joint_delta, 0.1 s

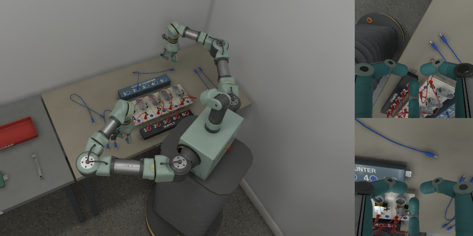R joints 101 55 -101 70 -119 110 -64, 553 -458 156, 0 0 -100, -74 -68 0, 24, tips 0 -20 133, 17 10 133, -17 10 133. L joints 91 42 -76 128 -125 126 78, 383 167 186, 0 0 -100, 81 58 0, 24, tips 0 20 133, 17 -10 132, -17 -10 133. Torso joints 378. Base. Camera -176 767 1540, 26 -52 -81, -81 -58 11

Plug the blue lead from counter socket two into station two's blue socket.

R478515472444533440176500t500500500i500500500m500500500 L500500500500500500500501t500500500i500500501m500500500 B500500500
